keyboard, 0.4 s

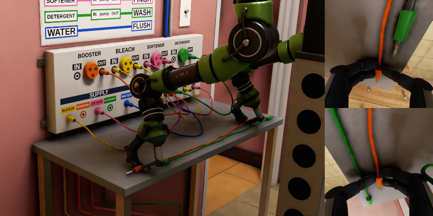R 345 527 1601, 10 94 32, -77 -13 63, 9, tips 0 -14 128, 12 10 130, -12 13 130. L -44 527 1141, -29 94 -16, 75 12 -65, 9, tips 0 14 129, 12 -11 130, -12 -13 131. Base. Camera 530, 1 29 96, 100 -4 0

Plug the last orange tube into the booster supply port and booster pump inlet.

R> x9 thumb 0 19 -16 index 0 -13 -10 middle 0 -16 -10 L> x9 thumb 0 -21 -17 index 0 15 -12 middle 0 17 -11
